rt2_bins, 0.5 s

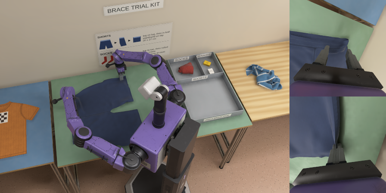R 591 -387 14, -14 12 -98, 75 -63 -19, 3. L 704 47 132, 35 -20 -91, 69 -60 40, 54. Base. Camera -343 785 1770, 32 -51 -80, -84 -54 1

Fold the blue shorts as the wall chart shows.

0 127 129 135 122 120 130 255 128 128 128 128 128 128 107 128 128 128
